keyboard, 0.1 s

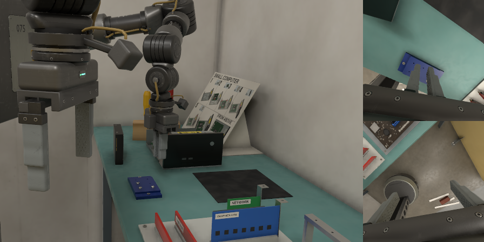R -135 152 435, 0 100 0, -15 0 -99, 110. L -46 317 1007, 0 100 0, 54 1 -84, 15. Base. Camera 411, 1 21 98, 100 -4 0

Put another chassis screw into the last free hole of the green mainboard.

L> a4 f10 s16 e3
